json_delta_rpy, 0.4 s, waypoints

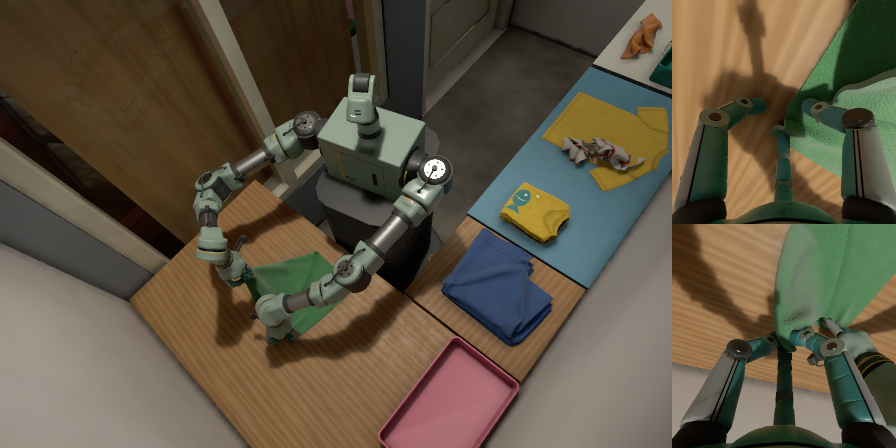R 534 -229 992, 0 0 -100, 42 91 0, 6, tips 0 -9 148, 11 7 147, -9 6 148. L 615 -75 799, 13 -4 -99, -74 -67 -7, 48, tips 0 32 147, 28 -16 147, -28 -17 146. Base. Camera 674 439 2204, -32 -35 -88, -50 85 -16

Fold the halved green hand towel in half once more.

{"right": {"position": {"x": 0.1, "y": 0.0, "z": 0.1}, "grip": 0.24, "thumb": {"thumb_x": 0.0, "thumb_y": 29.7, "thumb_z": -20.8}, "index": {"index_x": -32.9, "index_y": -20.1, "index_z": -28.0}, "middle": {"middle_x": 33.5, "middle_y": -20.0, "middle_z": -30.5}}, "left": {"position": {"x": -3.5, "y": 2.1, "z": -3.6}, "rotation": {"roll": 0.0, "pitch": -0.1, "yaw": 0.0}, "grip": 0.24, "thumb": {"thumb_x": 0.0, "thumb_y": -7.6, "thumb_z": 0.4}, "index": {"index_x": -8.0, "index_y": 4.7, "index_z": 0.0}, "middle": {"middle_x": 5.5, "middle_y": 4.3, "middle_z": 0.3}}, "base": {"forward": 0.1, "left": 0.0, "turn_left": 0.0}}
